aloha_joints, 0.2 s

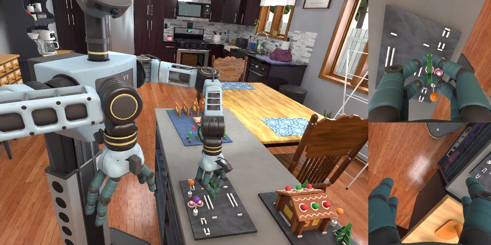R joints -14 101 30 135 -72 93 160, 332 -291 290, 0 0 -100, 36 93 0, 112, tips 19 -66 131, 19 66 131, -19 66 131, -19 -66 131. L joints 88 20 -101 95 -99 71 -53, 471 3 130, 12 -10 -99, -64 -77 -1, 0, tips 19 8 130, 19 -8 131, -19 -8 130, -19 8 130. Torso joints 780. Base. Camera 557 -601 653, -29 86 -43, 93 35 8
[1.534, 0.352, -1.770, 1.651, -1.726, 1.237, -0.934, 0.00, 0.019, 0.008, 0.130, 0.019, -0.008, 0.131, -0.019, -0.008, 0.130, -0.019, 0.008, 0.130, -0.250, 1.771, 0.518, 2.348, -1.249, 1.620, 2.796, 1.00, 0.019, -0.066, 0.131, 0.019, 0.066, 0.131, -0.019, 0.066, 0.131, -0.019, -0.066, 0.131, 0.780, 0.000, 0.000, 0.000]

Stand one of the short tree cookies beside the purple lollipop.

[1.500, 0.218, -1.753, 1.491, -1.688, 1.213, -1.180, 0.00, 0.019, -0.003, 0.125, 0.019, 0.010, 0.121, -0.019, 0.009, 0.121, -0.019, -0.010, 0.121, -0.250, 1.770, 0.518, 2.348, -1.249, 1.620, 2.795, 1.00, 0.019, -0.066, 0.131, 0.019, 0.066, 0.131, -0.019, 0.066, 0.131, -0.019, -0.066, 0.131, 0.780, 0.000, 0.000, 0.000]
